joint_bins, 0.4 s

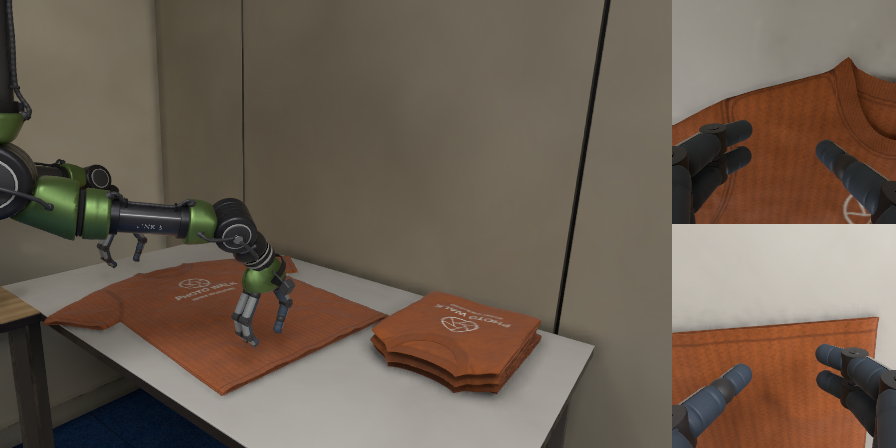R joints 14 -11 92 19 -44 151, 443 -286 83, 0 0 -100, -99 -11 0, 50, tips 0 -34 146, 12 33 147, -12 33 147. L joints 22 -18 98 16 -42 156, 381 319 81, 0 -1 -100, 99 10 0, 50, tips 0 34 146, 12 -33 147, -12 -33 147. Torso joints 791. Base. Camera -35 -1009 510, 65 72 -24, 75 -66 4

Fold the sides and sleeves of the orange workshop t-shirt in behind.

128 128 119 129 137 127 102 128 128 128 128 128 128 128 128 128 131 130 118 131 136 121 102 128 128 128 128 128 128 128 128 128 128 128 128 128
